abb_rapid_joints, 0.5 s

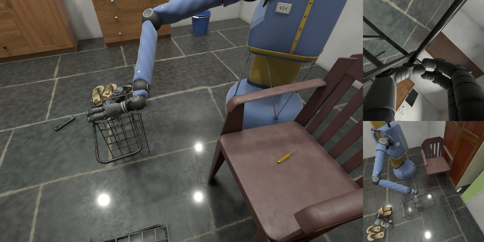R joints 58 62 -89 85 16 -75 61, 903 -755 418, 55 -79 -27, 63 19 75, 0, tips 0 -7 158, 15 5 159, -15 5 159. Torso joints 278. Camera 1306 -8 1090, -62 -34 -71, -46 89 -2
MoveAbsJ [57.9,61.6,-88.8,84.6,15.6,-75.1,61.0], vmax, fine, tool0;
g_MoveTo 0.0;
Set_thumb [0.0,-6.8,157.5];
Set_index [15.2,5.4,159.1];
Set_middle [-15.2,4.8,159.0];
Set_torso [277.9];

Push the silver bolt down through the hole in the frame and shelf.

MoveAbsJ [57.9,61.6,-89.1,84.6,15.9,-75.1,60.9], vmax, fine, tool0;
Set_thumb [0.0,-7.0,157.1];
Set_index [15.2,4.8,159.6];
Set_middle [-15.2,5.6,158.9];
